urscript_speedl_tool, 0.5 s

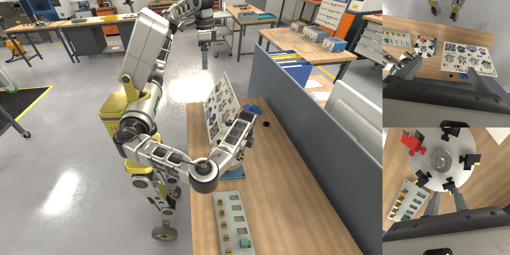R 178 653 523, -1 100 1, 61 0 79, 33. L 36 295 737, 0 100 0, 4 0 100, 110. Base. Camera 1688, -5 67 74, 100 7 0

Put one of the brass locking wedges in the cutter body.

speedl(in_tool([-0.025, -0.242, 0.016, 0.00, -0.02, 1.09]), a=5) # right
rq_move(179) # right
speedl(in_tool([0.000, 0.000, 0.000, 0.00, 0.00, 0.00]), a=5) # left
rq_move(0) # left
set_base([0.000, 0.000, 0.000])
